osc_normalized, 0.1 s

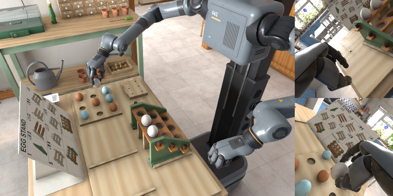R 662 -291 158, 23 11 -97, 87 42 26, 23, tips 16 18 123, 26 72 125, 6 44 66, -13 41 58. L 431 389 154, 13 -4 -99, -94 32 -13, 10, tips 17 -27 123, 25 -64 125, 6 -44 75, -13 -40 66. Base. Camera 840 681 812, -34 -69 -63, -89 45 -2

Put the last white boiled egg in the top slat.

[-0.041, 0.117, 0.079, 0.000, 0.000, 0.000, 0.84, 0.000, 0.000, 0.000, 0.000, 0.000, 0.000, 0.000, 0.006, -0.005, -0.001, 0.006, -0.006, 0.000, 0.000, 0.000, 0.000, 0.000, 0.000, 0.80, 0.000, 0.000, 0.000, 0.000, 0.000, 0.000, 0.000, 0.000, 0.000, 0.000, 0.000, 0.000, 0.000, 0.000, 0.000]
